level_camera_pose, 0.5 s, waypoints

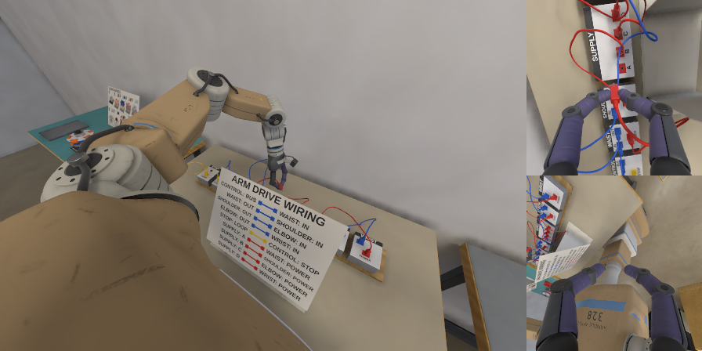R 421 247 -119, -39 91 14, 8 19 -98, 28, tips 0 -23 146, 0 22 146. L 68 523 491, 15 97 -18, -60 -5 -80, 6, tips 0 12 144, 0 -10 144. Base. Head 50 44. Camera 1527, 0 69 72, 100 0 0
R605562220461591514508519402028t500500500i500500500 L517631373515597482440495420006t500500500i500500500 B500500500 E500500

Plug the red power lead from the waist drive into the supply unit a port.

R606562220461591515508519402028 L522644362472595514440495420000t500471483i500542468 E499500
